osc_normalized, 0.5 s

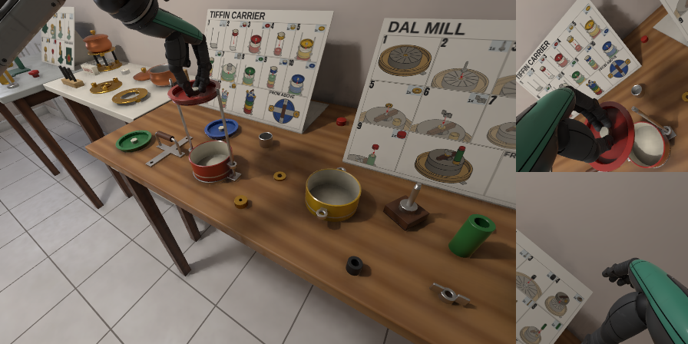R 561 -376 348, 53 0 -85, 85 0 53, 96, tips 15 -12 123, 21 106 124, 4 106 125, -13 107 122, -28 104 102. L 573 307 207, 1 7 -100, -97 23 0, 10, tips 15 -35 124, 24 -59 125, 6 -62 126, -10 -43 56, -22 -42 51. Base. Head 20 28. Camera 194 31 380, 69 30 -66, 33 -94 -8

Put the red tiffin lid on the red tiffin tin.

[0.000, 0.000, 0.000, 0.000, 0.000, 0.000, -1.00, 0.000, 0.000, 0.000, 0.000, 0.000, 0.000, 0.000, 0.000, 0.000, 0.000, 0.000, 0.000, 0.000, 0.000, 0.000, -0.007, 0.004, -0.606, 0.000, 0.000, 0.000, 1.00, 0.000, 0.000, 0.000, 0.000, 0.000, 0.000, 0.000, 0.000, 0.000, 0.000, 0.000, 0.000, 0.000, 0.000, 0.000, 0.000, 0.000, 0.000, 0.000, 0.000]
